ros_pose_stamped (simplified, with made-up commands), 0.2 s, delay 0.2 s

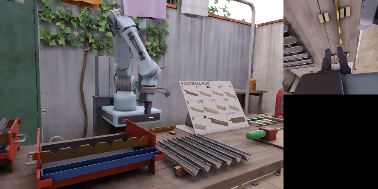R 445 -40 122, 0 -1 -100, -100 0 0, 16. Camera 1198 -473 295, -88 46 -10, 46 89 2
pose: {position: {x: 0.4448, y: -0.0402, z: 0.1218}, orientation: {x: 0.708, y: -0.706, z: 0.005, w: 0.002}}
gripper: {position: 0.0160}

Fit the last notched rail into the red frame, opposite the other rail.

pose: {position: {x: 0.4171, y: -0.0118, z: 0.0605}, orientation: {x: 0.708, y: -0.706, z: -0.001, w: -0.001}}
gripper: {position: 0.0166}
